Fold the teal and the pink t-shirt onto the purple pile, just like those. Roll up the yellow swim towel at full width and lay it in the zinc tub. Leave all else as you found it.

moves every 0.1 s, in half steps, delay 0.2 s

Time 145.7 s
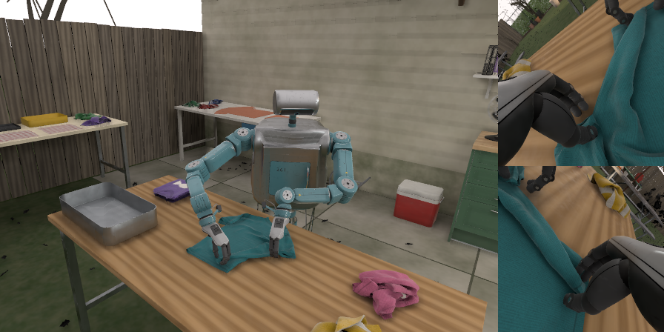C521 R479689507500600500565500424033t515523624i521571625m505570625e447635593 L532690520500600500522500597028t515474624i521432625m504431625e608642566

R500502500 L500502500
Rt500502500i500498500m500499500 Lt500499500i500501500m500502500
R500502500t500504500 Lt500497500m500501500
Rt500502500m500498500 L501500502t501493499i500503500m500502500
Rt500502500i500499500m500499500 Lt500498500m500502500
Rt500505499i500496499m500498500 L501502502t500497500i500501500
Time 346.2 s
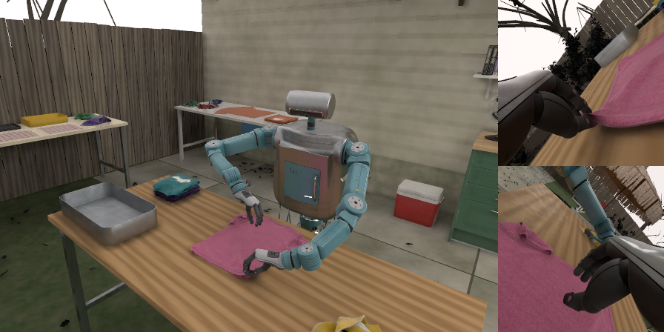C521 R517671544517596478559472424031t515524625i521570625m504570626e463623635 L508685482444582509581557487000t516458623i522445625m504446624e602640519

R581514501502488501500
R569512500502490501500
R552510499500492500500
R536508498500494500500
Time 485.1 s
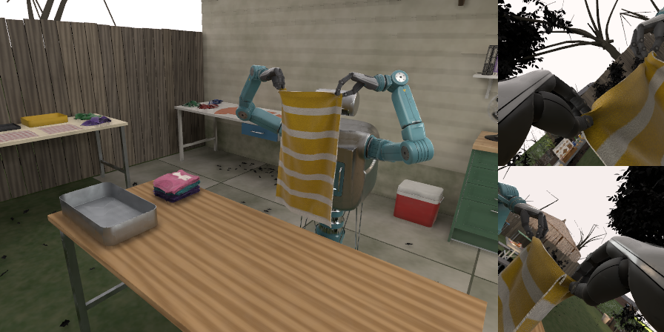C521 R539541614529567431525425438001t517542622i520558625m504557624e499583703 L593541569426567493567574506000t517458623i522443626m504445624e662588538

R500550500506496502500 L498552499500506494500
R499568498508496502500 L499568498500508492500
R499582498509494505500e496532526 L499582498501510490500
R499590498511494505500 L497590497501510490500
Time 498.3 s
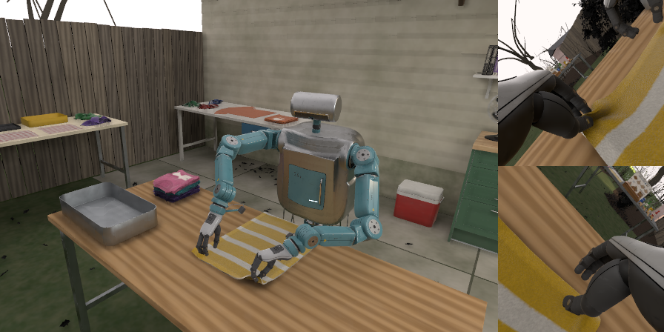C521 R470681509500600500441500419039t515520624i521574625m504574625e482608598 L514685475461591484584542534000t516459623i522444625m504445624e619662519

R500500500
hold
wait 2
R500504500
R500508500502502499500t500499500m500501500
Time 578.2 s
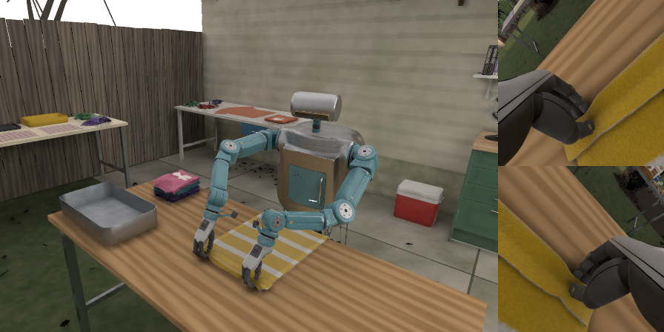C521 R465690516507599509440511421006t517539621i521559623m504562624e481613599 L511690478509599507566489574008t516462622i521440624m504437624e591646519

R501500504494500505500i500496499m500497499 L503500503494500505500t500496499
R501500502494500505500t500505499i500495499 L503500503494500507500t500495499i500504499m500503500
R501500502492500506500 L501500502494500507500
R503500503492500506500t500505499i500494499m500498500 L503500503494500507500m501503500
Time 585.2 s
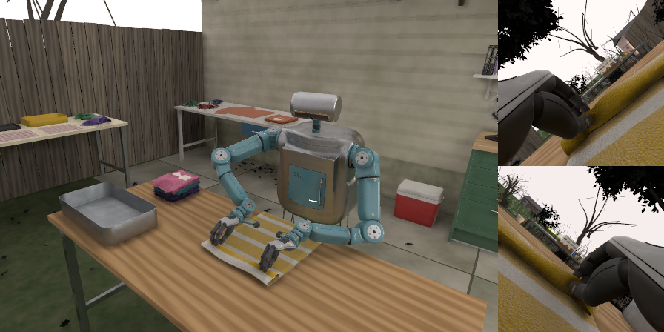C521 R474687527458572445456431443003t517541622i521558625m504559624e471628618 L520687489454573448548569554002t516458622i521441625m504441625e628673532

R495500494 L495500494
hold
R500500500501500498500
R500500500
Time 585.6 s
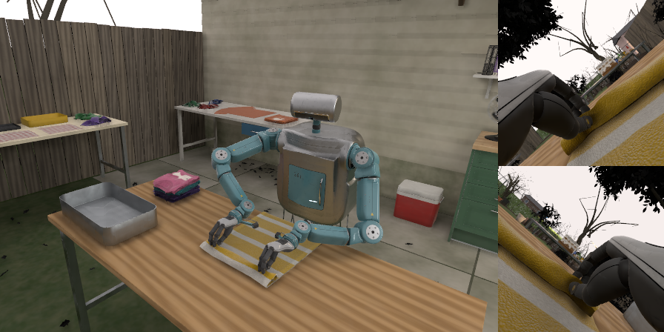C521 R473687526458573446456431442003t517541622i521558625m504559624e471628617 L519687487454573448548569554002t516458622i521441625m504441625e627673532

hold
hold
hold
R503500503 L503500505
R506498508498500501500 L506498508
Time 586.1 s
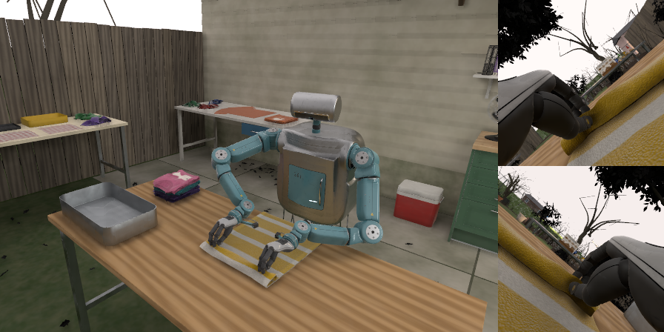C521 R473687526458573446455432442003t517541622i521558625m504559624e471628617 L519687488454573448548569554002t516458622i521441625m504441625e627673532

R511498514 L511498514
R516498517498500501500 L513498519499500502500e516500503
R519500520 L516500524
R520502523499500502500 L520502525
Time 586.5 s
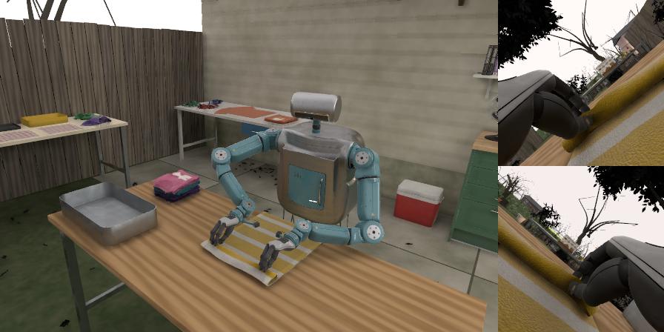C521 R475687528458572445456431443003t517541622i521558625m504559624e471628618 L521687490454572448548569554002t516458622i521441625m504441625e629673532

R520504525 L520504523498500499500
R518506522e499502504 L519506520
R512506516503500497500 L512504516502500499500
R506502508506500495500 L505504510508500494500
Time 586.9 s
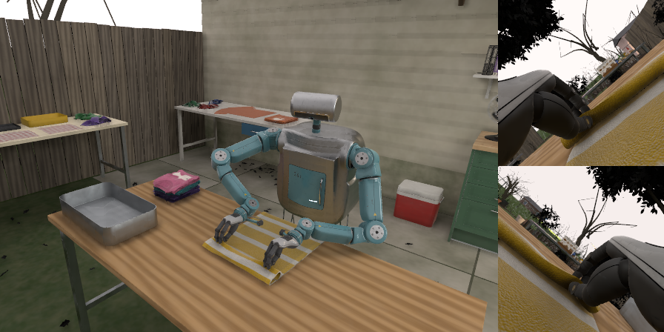C521 R479687533457572445456430443003t517541622i521558625m504559624e471630620 L525687495454572448548570554002t516458622i521441625m504441625e633674535

R503500503511500491500 L501500502511500491500t500496499i500507498m500504499
R502500501517500486500 L500498500515500486500t500504501i500501500m500500499
R500498500521500485500t499503499i500495498m500498499 L500498500520500483500t499509502i500497500m500497500
R500496500521500485500t499495501i500501500m500502500 L500498500520500483500t499509502
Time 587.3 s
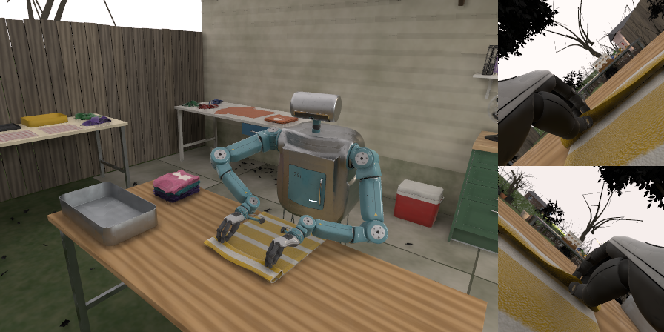C521 R480688535462578451452438438003t517541622i521558625m504559624e470627621 L526688496459578453552562559003t516459623i521441625m504441625e632673533

R500498500522500483500t499489502i500506501m500506501e494468498 L500498500520500483500t499511501i500494500m500494500
R500498500522500483500t499490502i500505501m500504501 L500496500520500483500t500505500i500498500m500498500
R500496500521500485500t499489502i500508501m500507501 L500496500520500483500t500506500i500494500m500495500
R500494500521500485500t499496500i500503500m500502500 L501496502520500483500t500502500i500498500m500498500
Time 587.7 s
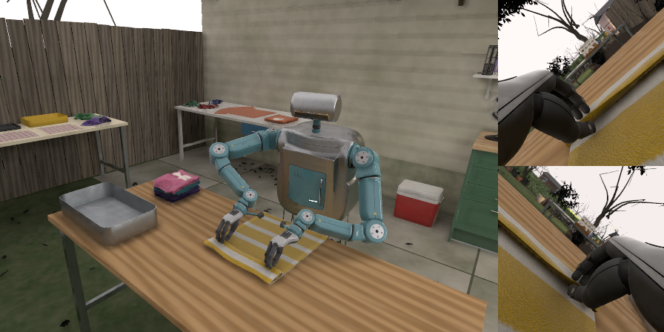C521 R481688535472589464446454430016t516532624i521563625m504563625e468621621 L527688497470589466559546567019t515470624i521436625m504436625e629670528

R500494500522500483500t500494500i500506500m500506500 L499494502520500483500t500505500i500494500m500495500e474480476
R499494498522500483500t500499500i500501500m500501500 L499494498520500481500t500502500i500498500m500498500
R495490494522500483500t500496500i500504500m500504500e501462490 L497492495520500481500t500504500i500496500m500496500
R494486492522500482500t500498500i500502500m500502500 L492486491522500482500
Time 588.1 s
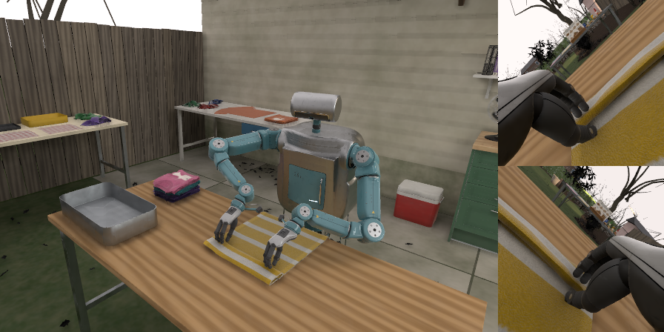C521 R481687536483596478441472424027t515526624i521568626m504568625e468615620 L527687498482596479564528572028t515474624i521432625m504432625e623667524

R489480488522500482500t500497500m500503500 L488480486522500482500
R486478483522500482500i500501500 L484478483520500481500
R483480478522500483500 L483480480520500483500
R483486478519500487500i500501500 L483484478517500484500t501501500i500499500m500499500
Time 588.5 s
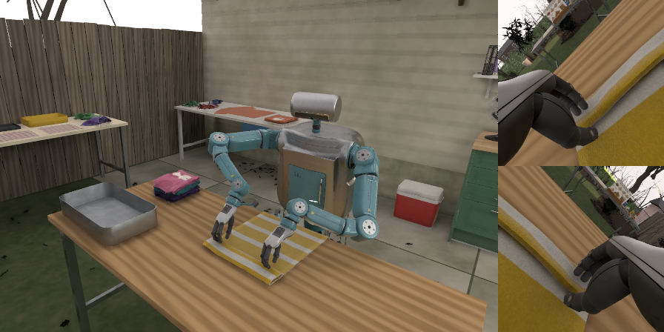C521 R479684534496600494439493421032t515523624i521570626m504571625e469607618 L526684496495600494566507575032t515477624i521429625m504429625e614661520

R483492478516500488500 L482492478517500486500
R482498478514500488500t500499500i500501500m500501500 L482498478514500489500
R482504476514500489500e517500472 L482504478511500491500t500501500
R482508478513500491500e519504470 L482506476509500490500
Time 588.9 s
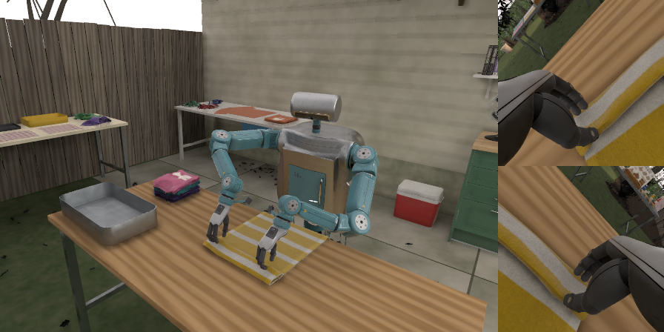C521 R476681530505600507439508421033t515523624i521571626m504571625e471605613 L522682492506600507566491575034t515477624i521429625m504429625e604655517

R482508478510500495500 L482508476509500492500
R483510480506500495500 L483508480506500495500
R488510486503500497500 L488510486505500497500
R492508491 L491506489
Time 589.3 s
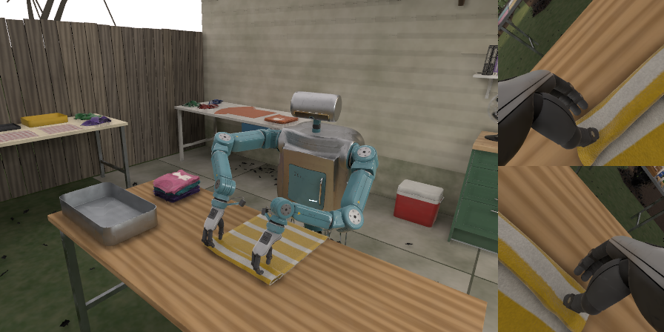C521 R473683525511598514440518422035t515522624i521572626m504572625e475607607 L519683487512598513565482574034t515478624i521428625m504428625e598650517

R497504495
R499502498500500500500
L500500500
hold
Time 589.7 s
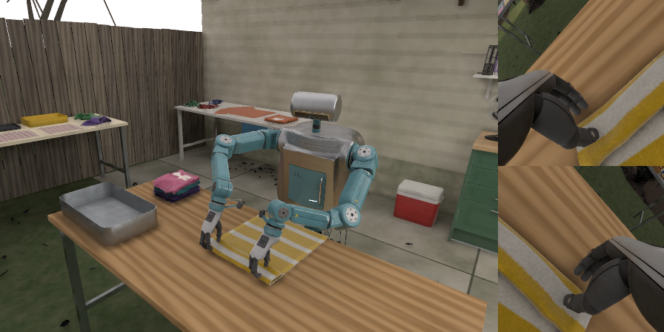C521 R472684524511598515440518422035t515522624i521572626m504572625e476608605 L518684486512598514565481573034t515478624i521428625m504428625e596648517

hold
R499502502502500499500 L500504500501500498500
R500508500 L499508498
R500514500 L498514499502500499500
R500518500 L498518499502500499500
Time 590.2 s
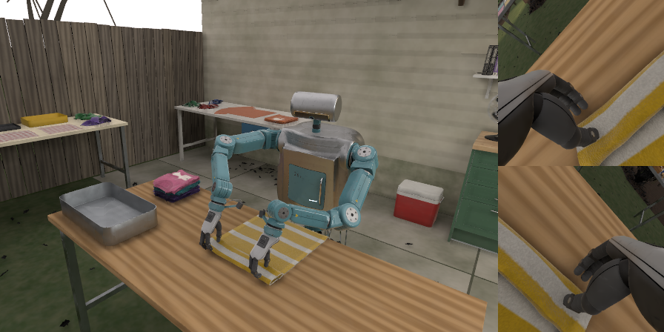C521 R471685524512598516440520422035t515522624i521572626m504572625e476609605 L518685486513598514565481573034t515478624i521428625m504428625e596648517

R500518500 L500518500
R500516500 L500516500
R500514500 L500514500
R500510500 L500510500498500501500
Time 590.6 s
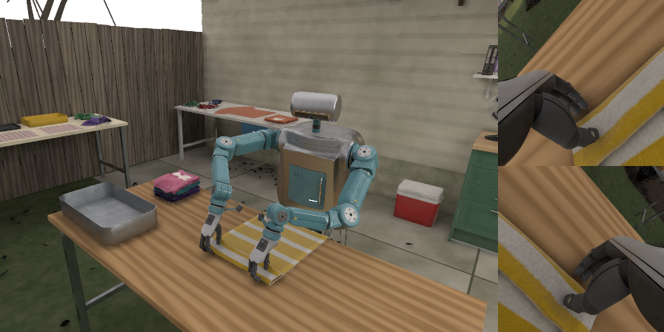C521 R471688524512598516440520422035t515522624i521572626m504572625e477611605 L517688486514598516565479573034t515478624i521428625m504428625e595649518

L500506500
hold
Rt501500500
hold
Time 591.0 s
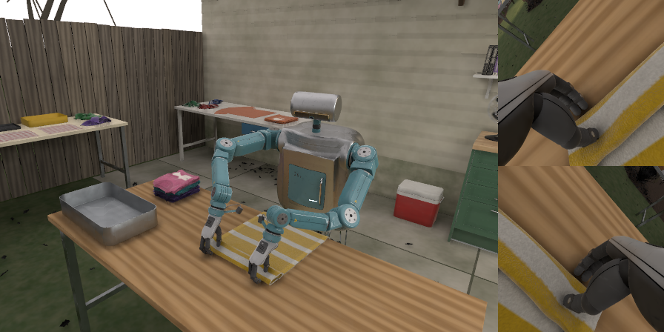C521 R471690524512598516440520422035t515522624i521571626m504572625e477612604 L517690486513598515565481573035t515478624i521428625m504428625e596650519

hold
Rm500499500 L502500501502500499500
R502502501502500499500t500502500i500498500m500498500 Lt500498500i500502500m500502500
R501502502503500497500t501504499i500497499 L502500501503500497500t500496500m500501500
R503502503503500497500t501509498i500494499m500497499 L501502502503500497500t500498500m500501500
R503500503503502497500t501513497i500492498m500496499 L501500502503500497500
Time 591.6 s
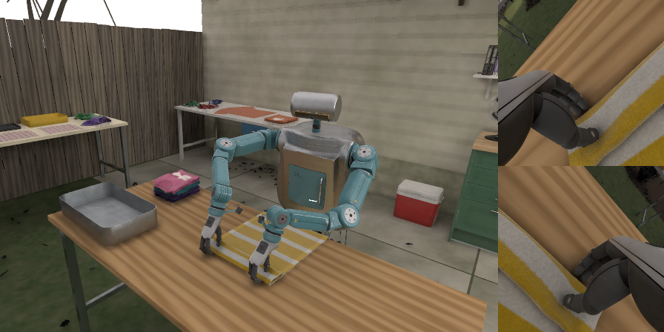C521 R472690524513598517441521422032t515523624i521570625m504570625e477612604 L518690486514598516565478573032t515477624i521430625m504430625e595649518

R504500501t501513497i500492498 L503500503t500494499i500504500m500502500
R501500502502500499500i500494499m500497499 L503500503t501488497i500508498m500504499
R503500503t501506499i500496499m500497499 L503500503t501486497i500509498m500505499
R503500503t500504500i500497500 L503500503i500507498m500505499
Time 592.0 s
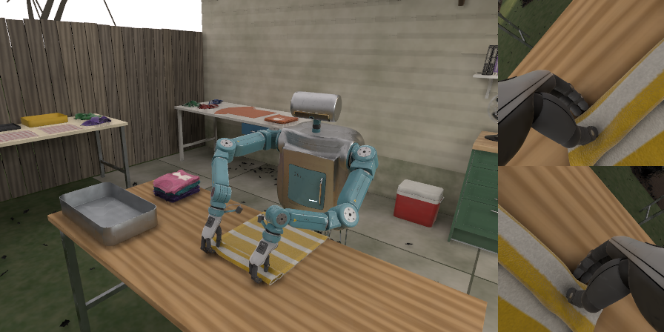C521 R472690525514597518441523423014t516535622i521562623m504567624e477612604 L518690486516597518565476573027t515473624i521432625m504431625e595649518

R501500502499500502500t500504500i500497500m500497500 L503502503
R501500504497500503500i500497500m500497500 L503500505498500501500t500496499i500504499m500503499
R503498505493500504500t500504499i500496499m500496500 L503498505494500505500t500496499m500503500
R503498505489500507500t500504499i500496499 L503498503491500508500i500504500m500503500
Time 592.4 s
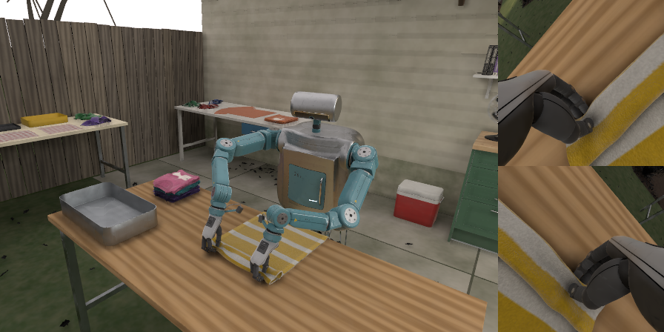C521 R473690526514597519441523423007t517539621i521559623m504564624e476612605 L519690487515597517565477573009t516462621i521440623m504436624e596650518

R503498503489500509500t500505499i500495499m500497500e491484510 L503498503491500510500t500497499
R503498503489500507500 L503498503489500509500t500496499i500504499m500503499
R503498503489500507500m500497500 L503498503489500507500i500504499m500503500
R503500505491500508500t500506498i499494498m501497499 L503498505491500508500t500495499
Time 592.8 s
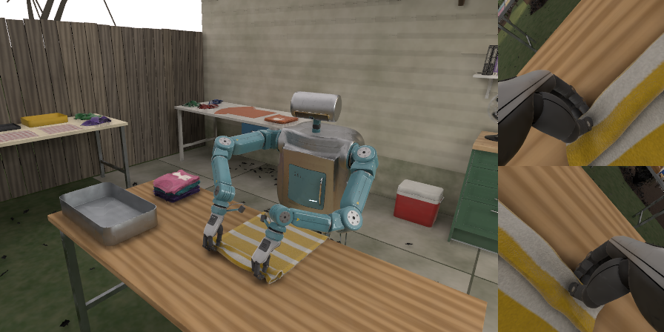C521 R473689526509599512440515422005t517540622i521559624m504561624e474609607 L519689488510599511566485574005t516460621i521442624m504439624e600654518

R503500503491500508500i499493498m501497499 L503500503491500510500i499505499m500502500
R501498502489500507500m500497499 L501500502491500508500t500495499
R501498502490500505500 L501500502492500506500t500494498i500506498m500502499
R501500502494500505500m500497499 L501500502494500505500i500506498m500503499
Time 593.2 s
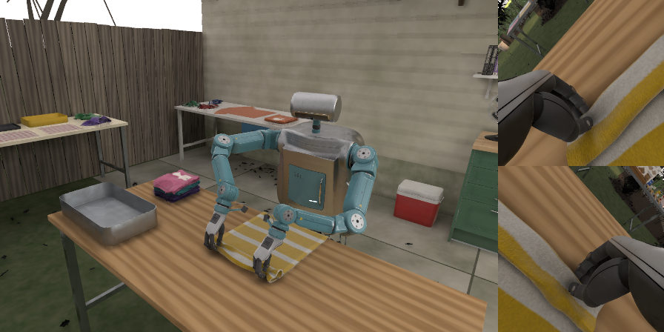C521 R474689526503600505439506421004t517540622i521558624m505560624e473609610 L520689488503600504566495575003t516459622i521442624m504441624e604657519

R502502501497500503500t500507498i500493498 L502500501496500505500
L500500500
Rm500497499
R500500500
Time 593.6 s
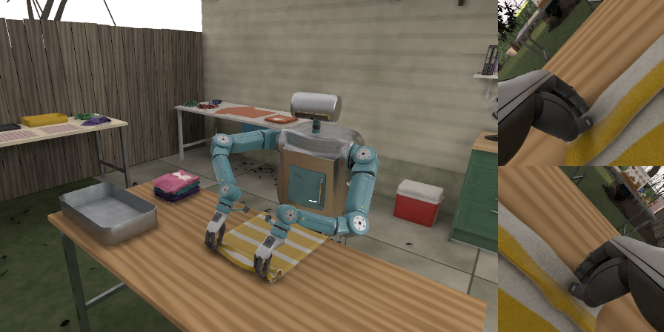C521 R474689527500600500439500421003t517540622i521558625m504559624e472609611 L520689488500600500566500575002t516459622i521442624m504442624e606658519

Rm500496499 Lt500494498
Ri500492498 Li500507498
R499500498498500501500t500508498 L498500499498500499500
R497498495i499492497 L497498497498500501500
R492494491497500503500t500509497i499492497m500496498 L494494492497500503500t500493498
R489492488494500505500t500509497i499491497 L491492487494500505500m500502500
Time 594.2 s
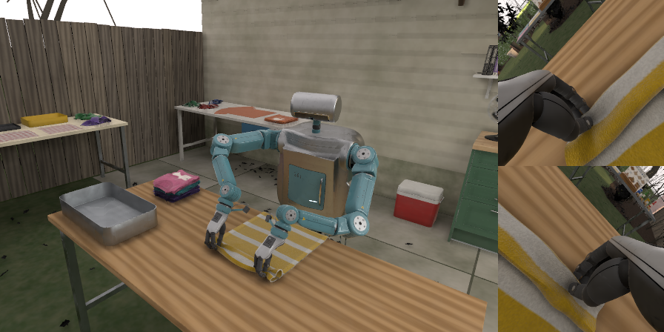C521 R474689526500600499439499421003t517540623i521558625m504559625e472609611 L519689488500600500566501575002t516459622i521442624m504442624e606658520

R486492483494500505500 L486492483494500505500
R485492481492500506500 L485490481494500507500
R482492478492500506500 L482490478492500506500i499507498m500503499
R480494475492500506500e507500490 L480494475491500508500t500492498e493488496
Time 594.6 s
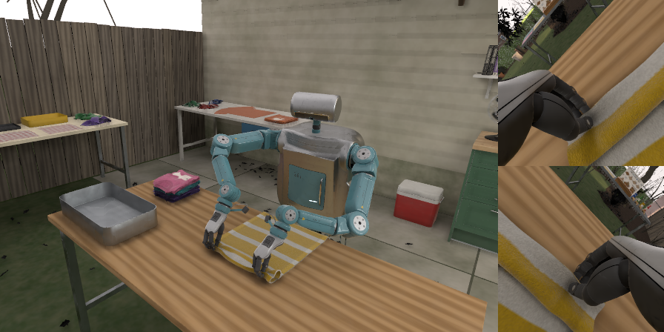C521 R471687523497600496439495421003t517540623i521558625m504558625e473610610 L517687485497600496566505575002t516459622i521442625m504442624e605657519

R478494475491500508500 L478494475491500508500
R480492475489500507500 L482494476491500508500i500508497m500503499
R486492483489500509500 L486494483489500509500t500492497
R492488491486500511500t500509497 L492490491486500511500m500504499
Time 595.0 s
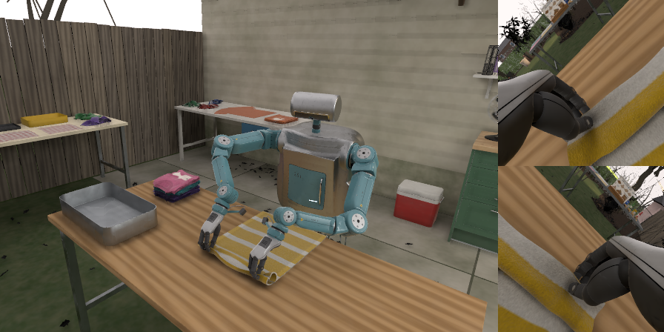C521 R467686518492599490439487421003t517540623i521558625m504558625e474611608 L513685480491599490566513574002t516459623i521442625m504443624e603655519

R501484502484500512500 L501484502486500512500t500491497i499509497
R509480511481500513500 L509478511483500516500
R514482517481500515500 L516480517483500516500
R517488520481500515500 L517486520483500516500
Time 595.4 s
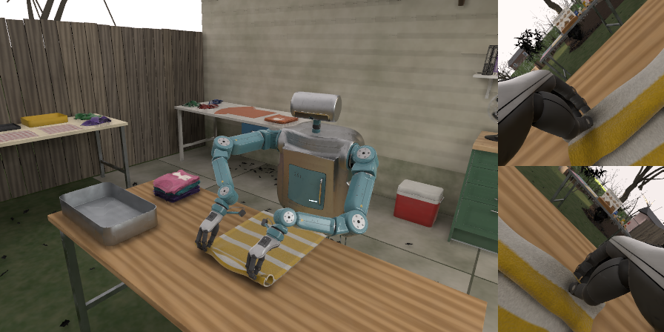C521 R466682517483596478441472424002t516541623i521558626m504558625e472612611 L512682479482596479564528572001t516459623i521443625m504443625e607658519

R517494522483500514500e490510520 L517494520483500514500m501504498
R515498521486500511500m500495498 L517498520486500512500i499510497
R514498517488500507500 L514498517489500509500
R512500514490500505500 L511500514492500506500
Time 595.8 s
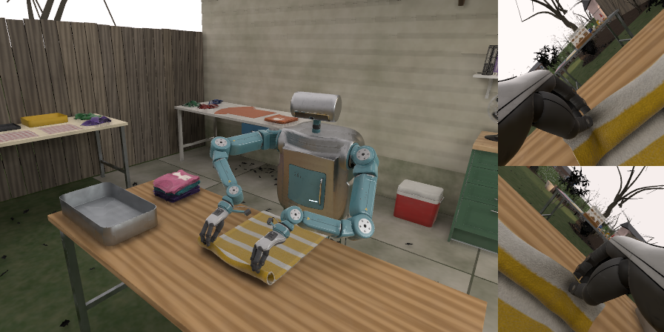C521 R469680520474591468444459428002t516541623i521558626m504558625e470614616 L515680482473591469561541568001t516458623i521442625m504443625e615664522

R508500509t500509497 L505500510494500505500
Lt501490496
L502500501
Ri500490496
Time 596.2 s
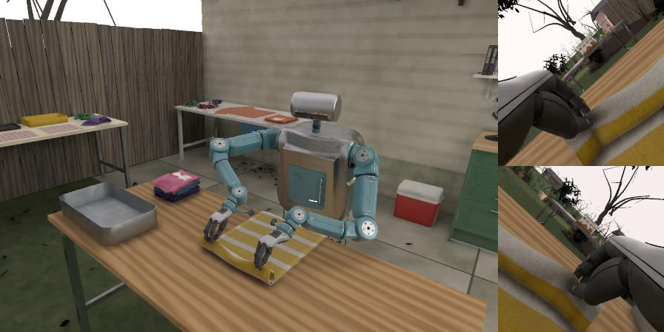C521 R471680523471588463446453430002t516541623i521558626m504558625e469616617 L516679485468588464558548566001t516459623i521443626m504443625e618666524

hold
R500500500499500502500
R501502502497500503500 L502504501499500502500
R505506506495500503500 L505506506497500503500
R507510511492500506500 L508510509492500506500
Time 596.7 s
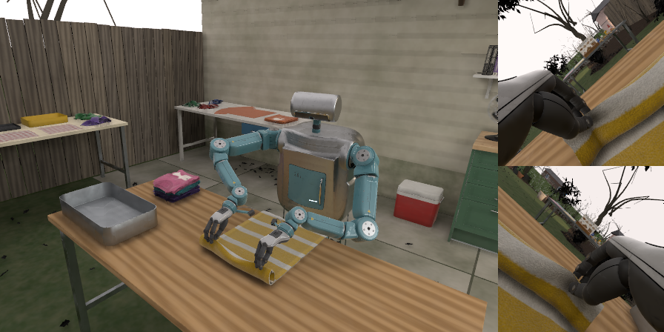C521 R471680523471588462446452431002t517541623i522558625m504558625e469617617 L517680485468588464558548566001t516459623i521443626m504443625e618666524

R511512514491500510500 L511512514489500509500
R514514517489500509500 L514514517489500509500
R514514517489500509500 L513514519489500509500e526516516
R515514519489500509500e501520504 L515514519489500509500
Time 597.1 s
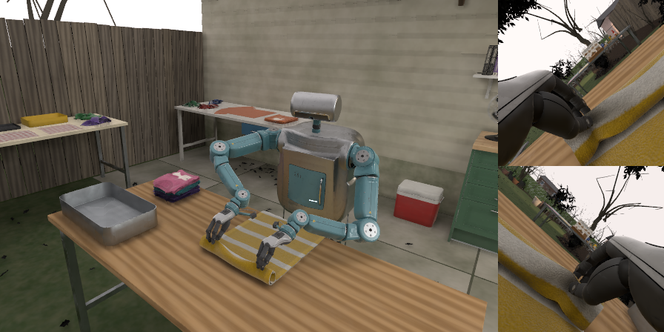C521 R473682526465583456450444435002t517541623i522558625m504558625e469621619 L519682487463583458555556562001t516459623i521443626m504443625e622670528

R515512519489500507500e501518502 L516512517491500510500
R515510519489500507500e503518505 L515510519491500508500
R515512519491500508500e503520505 L515510519491500508500
R515512519492500506500e503518505 L515510519492500506500
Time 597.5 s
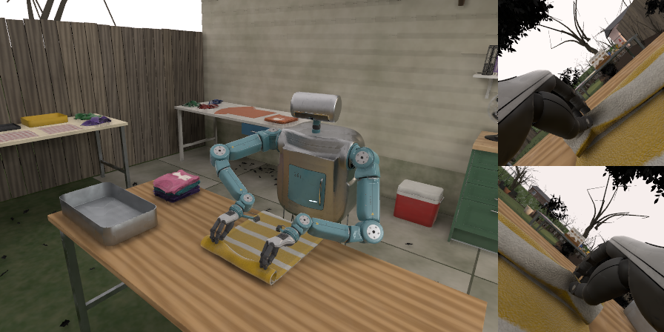C521 R476684529461577450453437439002t517541623i522558626m504558625e470625619 L522684491458578453551563558001t516458623i521443626m504443625e628673531

R516510517493500504500 L516512517494500505500
R514508517494500505500 L514508517494500505500
R512506516497500503500 L512506516494500505500
R509506511497500503500 L509504511
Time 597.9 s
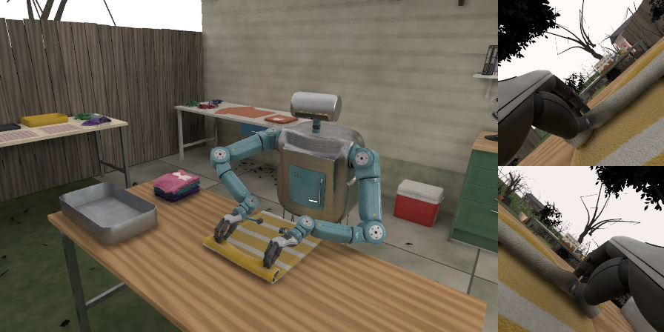C521 R479686533458573446455432442002t517541623i522558626m503558625e470629620 L525686494455573449549568555000t516458623i521443626m504443625e632675536

R507504506 L506504508
R503502503
hold
hold
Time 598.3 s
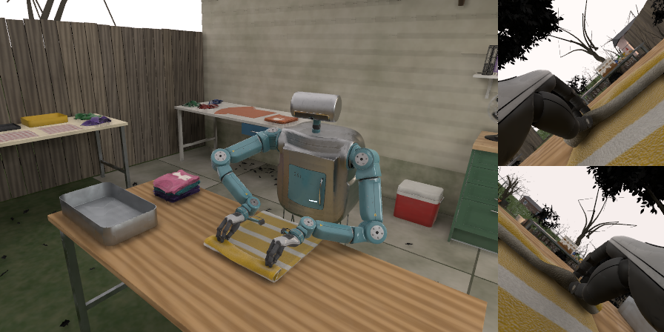C521 R480687534457572445456430443002t517541623i522558626m503558625e471630621 L526687496454572448548569554000t516458623i521443626m504443625e634676537

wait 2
R500500500501500498500
R500500500503500497500t500508498i499491497 L502500501503500497500t501491497i500510496
R502500501508500494500t500506498i499492497m501496499 L502500501508500494500t500494498i500508497m500503499
R502500501511500491500t500505498m501497499 L501500502511500491500t499502501i500502499m500499500
R501498502514500489500t499502499i499494498m501498499 L501500502514500489500t499507502i500498500m500497501
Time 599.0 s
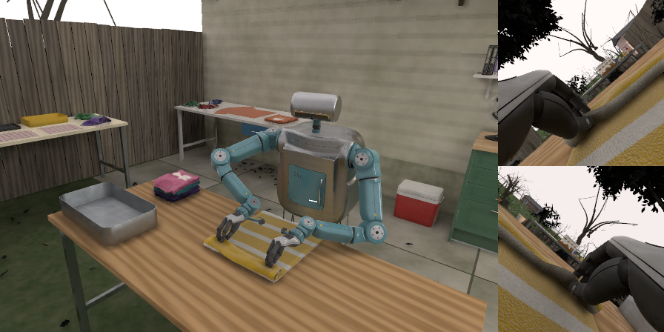C521 R480687535458574446455432442002t516541623i522558626m504558625e470630621 L526687496455574449549567555001t516459623i521443626m504443625e633676537

R501498502516500488500t499497500i500499499m500501499e494474500 L501500502514500488500t499508501i500497499m500497500
R503498503517500486500t499491501i500505500m500505500 L501498502515500486500t499510501i500494500m500494500
R503498503517500486500t499493501i500503500m500503500 L501498502517500486500t500504500i500498500m500498500
R501498502519500487500t499490501i500508500m500507501 L501498502517500484500t500506500i500494500m500494500
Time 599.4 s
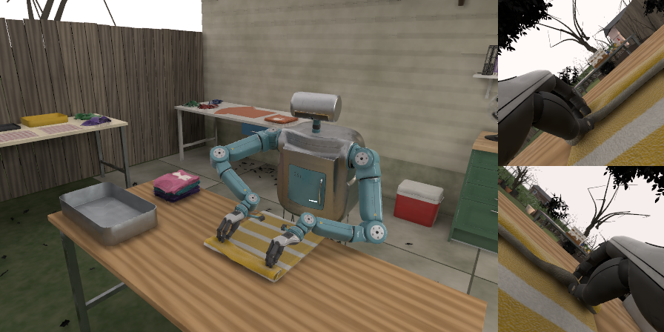C521 R481687535465582454450442435005t516538623i521558625m504558625e469625622 L527687497462582457554558561010t515465624i521441625m504441625e631674534

R502498501519498487500t500496500i500503500m500503500 L502496501517500484500t500502500i500498500m500498500
R502496501519500485500t500493500i500507500m500507500 L502494501517500484500t500506500i500493500m500494500
R499494502521500485500t500498500i500502500m500502500e495464496 L500494500520500483500t500502500i500498500m500498500
R498492499521500485500t500495500i500505500m500505500 L498492499520500483500t500505500i500495500m500495500
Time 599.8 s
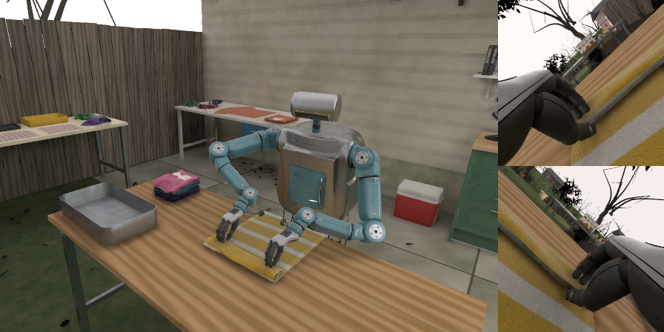C521 R482687536474590466445457428020t515529624i521564625m504565625e468621622 L528687498471590468560543567021t515471624i521436625m504435625e627671530

R497492497522500483500t500497500i500502500m500502500 L497492497520500483500t500502500i500498500m500498500
R494484492522500482500t500496500i500504500m500503500 L493486494522500482500t500504500i500496500m500496500
R491478489524500482500m500503500 L491478489523500480500i500498500m500498500e455468470
R488476484524500482500m500502500 L488476484523500480500i500498500m500498500
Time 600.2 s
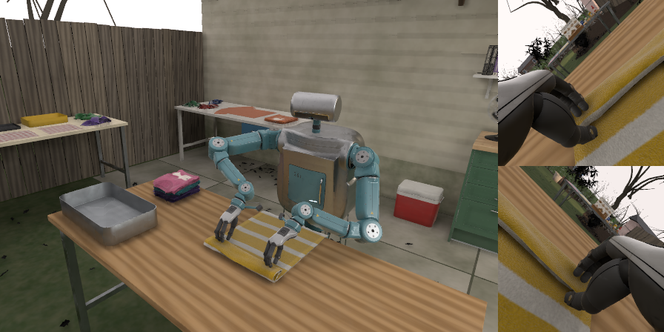C521 R482686536485597481441475423030t515525624i521569625m504569625e467613621 L528686498483597481564525572029t515475624i521431625m504431625e620668526

R487478481524500482500t500498500i500502500m500502500 L485478481523500480500t501502500i500498500m500498500
R485482481522500482500i500501500 L483482480522500482500
R483490480522500483500t500498500i500502500m500502500 L483488480520500483500t500502500m500498500
R480500477522500483500i500501500m500501500e518488468 L482500478520500483500i500499500
